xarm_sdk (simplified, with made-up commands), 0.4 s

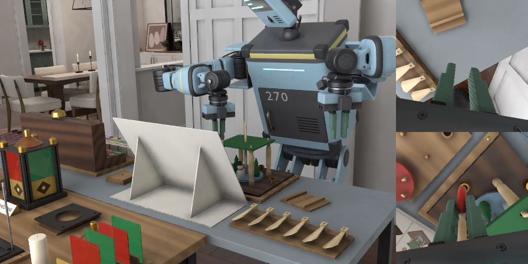R 384 -139 148, 0 -1 -100, -83 56 0, 13. L 451 331 231, 0 0 -100, -70 71 0, 20. Base. Camera 1658 788 551, -76 -61 -24, -62 78 -4
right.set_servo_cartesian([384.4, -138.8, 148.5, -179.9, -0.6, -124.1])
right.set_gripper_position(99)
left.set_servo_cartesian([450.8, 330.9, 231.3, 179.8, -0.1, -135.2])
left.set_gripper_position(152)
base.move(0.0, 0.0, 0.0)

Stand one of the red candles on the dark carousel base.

right.set_servo_cartesian([394.0, -123.8, 104.8, -179.9, -0.1, -120.1])
right.set_gripper_position(0)
left.set_servo_cartesian([450.6, 330.2, 232.3, 179.9, -0.1, -135.2])
base.move(-0.1, -0.1, 0.0)
